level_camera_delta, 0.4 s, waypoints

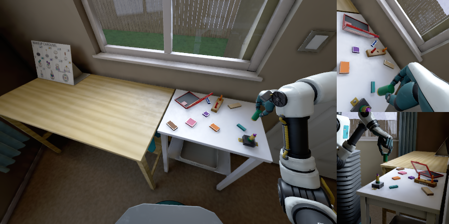R 391 375 351, 14 99 0, 3 0 100, 7, tips 16 33 124, 15 64 125, 7 45 63, -10 42 56, -22 42 51. Base. Camera 564, -1 73 69, 100 1 0

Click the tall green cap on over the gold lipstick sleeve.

R520552461499517500493t503523491i504476490m500500500r500500500l501499500 B500500500
